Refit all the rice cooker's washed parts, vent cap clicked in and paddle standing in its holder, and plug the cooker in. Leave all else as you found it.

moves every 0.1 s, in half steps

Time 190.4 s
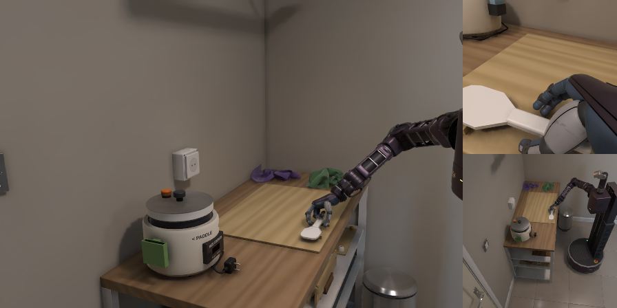C513 R571642573474582449411500545039t513514604i519565606m505565605r492534555l482533550e658573607

Rt501515498i500493499m500491498r500500497l501500498
Rt502523494i499488498m500488496
Rt502524492i499486497m499487496r500500498l501500498
Rt501517494m499489497r500500498l501500498
Rt500513496i500491498m500491498r500500498
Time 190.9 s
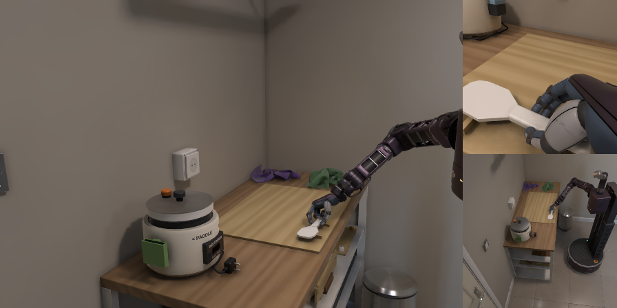C513 R571642574474582449411500545017t514527603i519557604m505556604r492534552l483533547e658573607

Rr500500498l500500498
R501496498t501515494r500500498l500500498
R501476498t501519493i499490498m499489497r500500498
R497456496503498499500r500501498l500501498e511482505
R486448493510496498500t501520493i499489497m499488496e500482504
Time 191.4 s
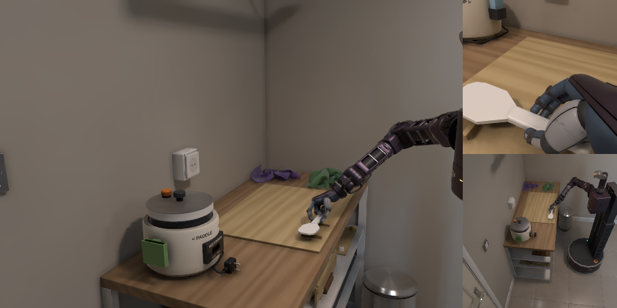C513 R571638574475582449410500545017t513526603i520556605m505555605r492534549l482533544e659571607

R475448493520494496500t502522492m500488495e481480502
R467452491527492495500t503524489i498488496m500487494r500501499l500501499
R463458489531492495500t503525489i498487496m499486494
R463460489534492494500
R465460490534490494500r499501499l500501500
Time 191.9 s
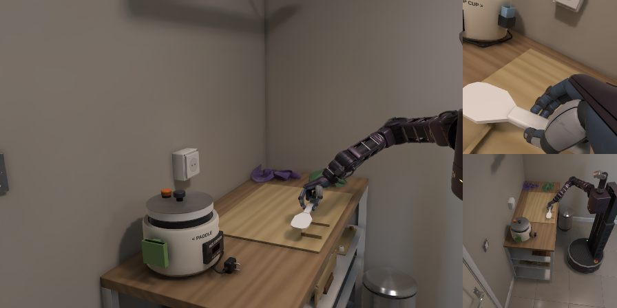C513 R563626572482594470408494538016t514527603i520556605m505555605r492535548l482535543e650568607

R465460490534490494500
R465462490534492494500
R465462490535492492500
R466462488535490492500
R464460487534490494500e447476482
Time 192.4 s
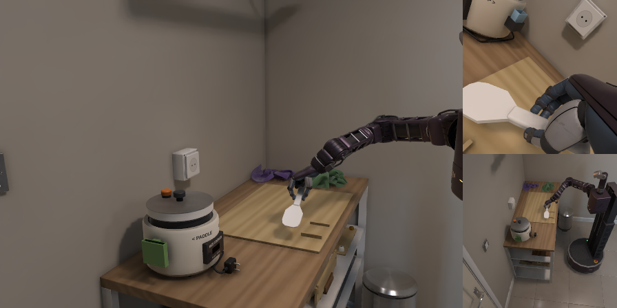C513 R554616571490599500404490526016t514527603i520556605m505555605r491536547l482535543e636565603

R466462488531492495500e449472481
R471468491524494496500e458482480
R479474492517496497500
R489486495510498498500
hold
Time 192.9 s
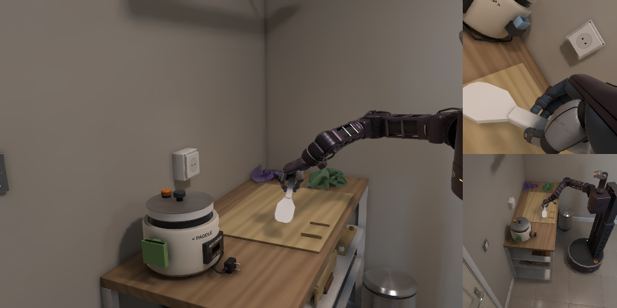C513 R547609570493598519402489519016t514527603i520556605m505555605r491536547l482535543e626561599

hold
R503498499
hold
Rt501525489
R502498496
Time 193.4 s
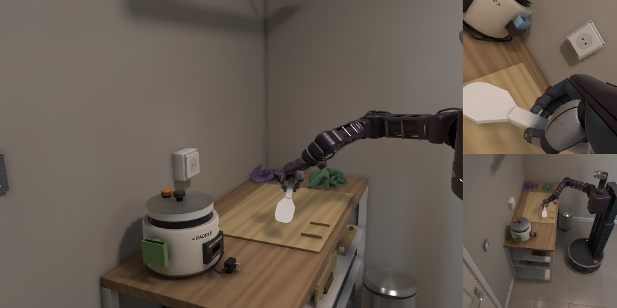C513 R547609570493598519402489519016t513527603i520556605m505555605r491536547l482535543e626561599

hold
hold
hold
B501503499
B502508497
B503514494
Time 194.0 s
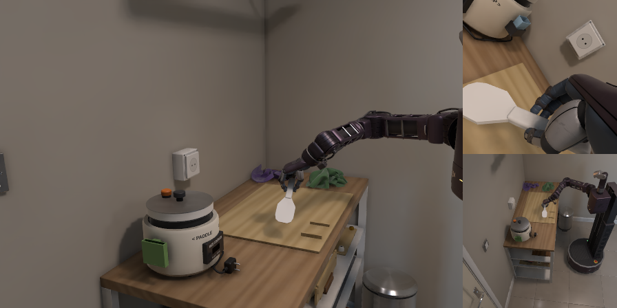C513 R547609570493598519403489520016t513527603i519556605m505555605r491536547l482535543e626561597

B505520492
B506526490
B507531488
B509537485
B510541483
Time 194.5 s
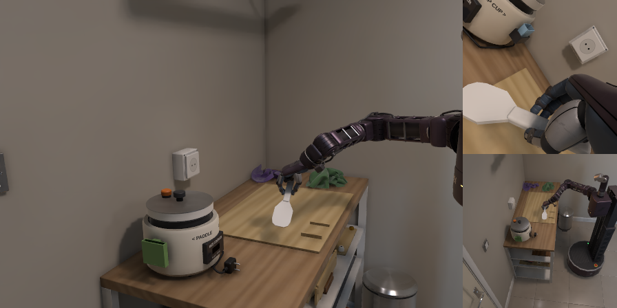C513 R544608561494598519403489524016t513527603i519556605m505555605r491536547l482535543e624561585

B511546481
B512549480
B514554478
B515558477
B515561476
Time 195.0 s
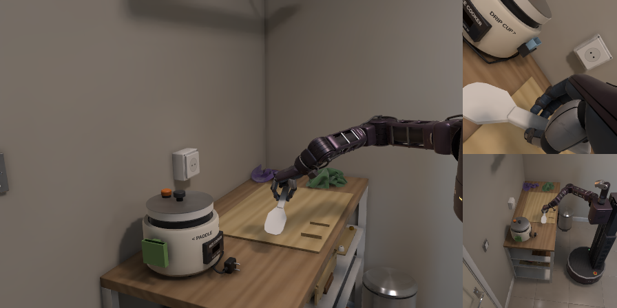C513 R537609545495598520406489531016t513527603i519556605m505555605r491536547l482535543e619561563

B516564475
B517566473
B518568472
B518569472
B518571471
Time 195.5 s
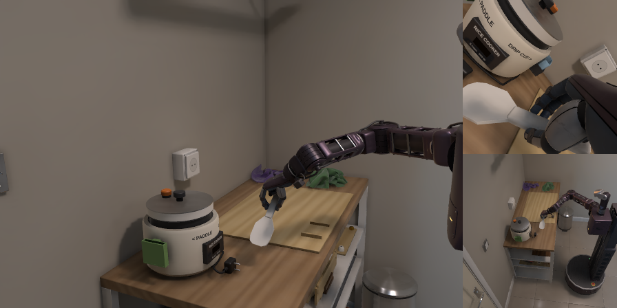C513 R526609525498598520409489541016t513527603i519556605m505555605r491536547l482535543e610561535

B518571471
B518571471
B518570472
B518571472
B518569472
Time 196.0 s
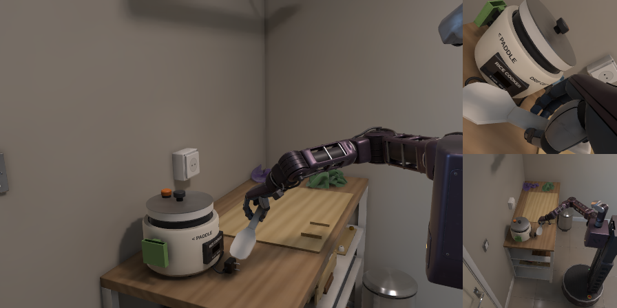C513 R513609506500598520414489551016t513527603i519556605m505555605r491536547l482535543e597561506

B517566473
B516564474
B515561475
B515559476
B514556478
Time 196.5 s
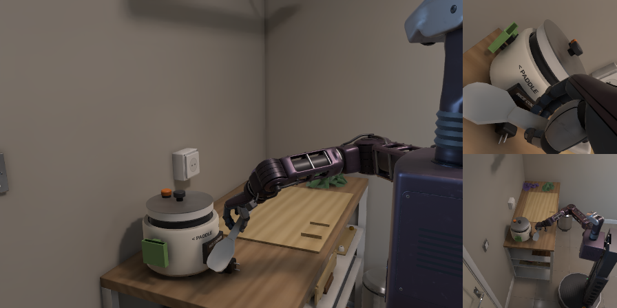C513 R499609490502598520420489559016t513527603i519556605m505555605r491536547l482535543e583561482

B513552480
Rt502524490m500485493 B512547481
B510542483
B509537485
B508532487
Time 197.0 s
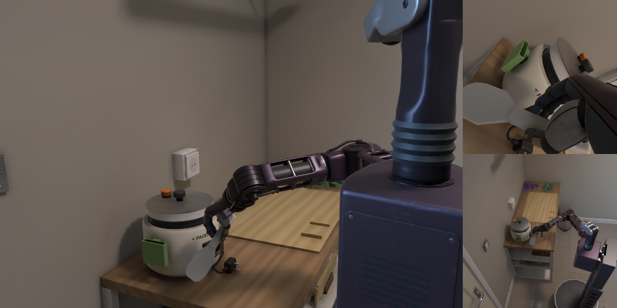C513 R489609480503598520424489564016t513526604i520556605m505555605r491536547l482535543e572561466

B507527489
B505522491
B503516493
B502510496
hold
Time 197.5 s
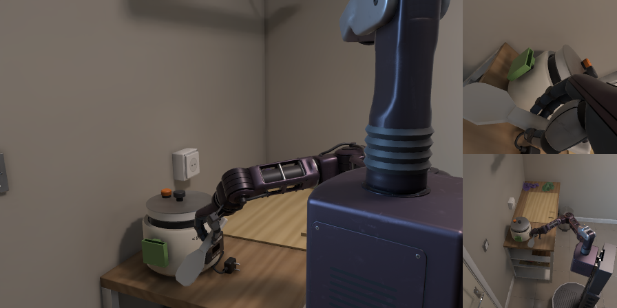C513 R483609474504598520426489566016t513526604i520556605m505555605r491536547l482535543e566561459

hold
hold
R489488499507498494500
R478476501513494486500
R468466503518490480500e452470499
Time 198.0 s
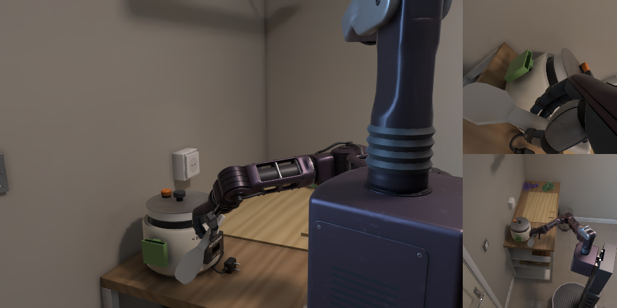C513 R481606475508597525424490564016t513526604i520556605m505555605r491536547l482535543e563559459

R466462506522490477500e448458498
R465460508526488477500
R465462508527488475500e442442488
R468464507527488475500e438430482
R466460506527488475500e439430476
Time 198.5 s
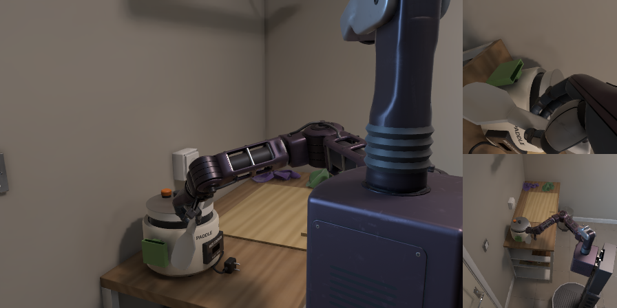C513 R472596479525585547416494554016t513526604i520556605m505555605r491536547l482535543e547545456

R467462504525488474500e445438472
R468462507525488474500e443442466
R468462507525488474500e446454465
R468464507524490476500e453472469
R471468504520492481500
